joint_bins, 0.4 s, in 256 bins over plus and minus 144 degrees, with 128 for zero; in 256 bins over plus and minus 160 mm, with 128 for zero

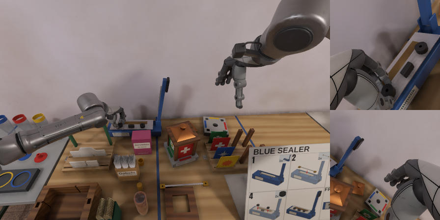R joints 68 75 -31 123 -103 97 -121, 509 -238 410, 0 0 -100, 100 0 0, 104, tips 9 -10 133, 25 112 135, 7 113 135, -11 113 131. L joints 54 48 -63 94 51 -51 33, 728 178 86, -2 1 -100, -88 48 2, 18, tips 16 -35 134, 25 -71 135, 6 -67 135, -11 -46 61. Torso joints 760. Base. Head -6 40. Camera 140 -9 668, 76 -8 -65, -10 -100 0

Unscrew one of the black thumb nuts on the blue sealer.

128 128 128 128 128 128 128 255 128 128 128 128 128 128 128 128 128 128 128 128 126 120 132 127 110 104 162 9 128 128 128 128 128 128 128 128 128 128 128 128 128 128 128 128 128 128
